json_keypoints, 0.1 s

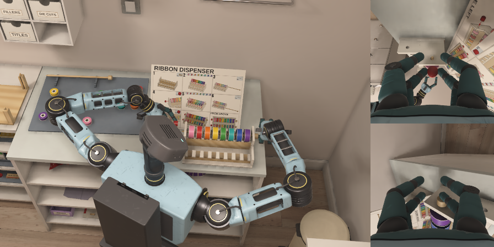R 623 -208 102, 54 25 -81, -73 -34 -59, 29, tips 19 -23 131, 19 23 131, -19 22 131, -19 -22 131. L 434 161 127, 27 -58 -77, 91 42 0, 30, tips 19 23 131, 19 -23 131, -19 -17 133, -19 19 133. Base. Camera -566 -425 1544, 57 29 -77, 48 -88 2
{"right": {"points": [558.2, -238.2, 198.5, 640.8, -200.1, 116.5, 604.6, -216.8, 87.2], "thumb": [18.7, -22.5, 130.9], "index": [18.6, 23.1, 131.0], "middle": [-18.6, 22.5, 131.0], "ring": [-18.6, -22.3, 131.4]}, "left": {"points": [402.0, 231.3, 219.2, 457.0, 171.9, 127.2, 412.0, 151.1, 127.1], "thumb": [18.5, 22.9, 131.3], "index": [18.6, -22.9, 130.8], "middle": [-18.6, -16.5, 133.0], "ring": [-18.6, 18.7, 133.3]}, "base": [0.0, 0.0, 0.000]}

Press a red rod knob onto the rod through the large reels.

{"right": {"points": [557.8, -237.5, 198.5, 640.5, -199.3, 116.5, 604.2, -215.9, 87.1], "thumb": [18.7, -22.8, 131.0], "index": [18.6, 22.8, 131.0], "middle": [-18.6, 24.3, 131.1], "ring": [-18.6, -22.4, 131.3]}, "left": {"points": [401.4, 231.6, 218.9, 456.5, 172.3, 126.8, 411.2, 151.3, 126.8], "thumb": [18.5, 23.1, 131.3], "index": [18.6, -23.2, 130.9], "middle": [-18.6, -5.5, 129.8], "ring": [-18.6, 8.4, 130.6]}, "base": [0.0, -0.1, 0.000]}
